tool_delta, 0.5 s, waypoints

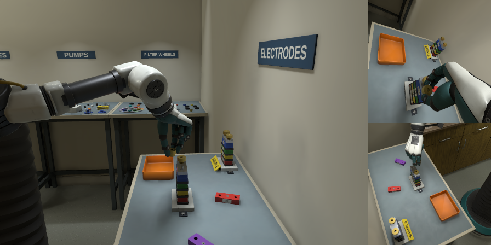R -35 260 681, 0 100 -1, 56 0 83, 18, tips 15 28 124, 23 61 125, 6 61 125, -10 43 56, -22 42 51. Base. Camera 432, 0 26 97, 100 0 0

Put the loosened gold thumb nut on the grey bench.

R557498524500501568485t501515496i499493498m500493497r500500500l501500500 B500500500
